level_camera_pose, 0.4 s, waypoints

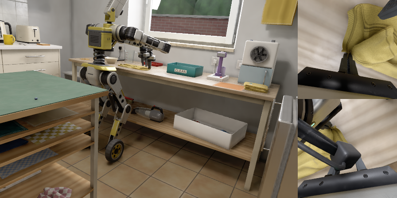R -17 285 2139, 15 97 17, 70 2 -72, 37. L 33 321 2253, 9 98 15, -93 3 37, 3. Base. Camera 1121, 2 28 96, 100 -8 0
R496571785515597517570502428037 L508580813509598515407503537003 B500500500

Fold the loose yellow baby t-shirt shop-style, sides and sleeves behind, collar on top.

R496573785513598517569503427037 L508580813509598515407503537000
